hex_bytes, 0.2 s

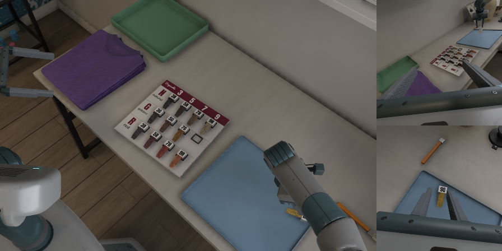R 375 1032 374, 47 87 -18, -36 0 -93, 42. L -419 845 724, 92 34 18, 14 14 -98, 128. Base. Camera 1103, 2 84 54, 100 -2 0

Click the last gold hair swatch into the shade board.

83483D8987CD80C83FACB800800800800800800000800800800
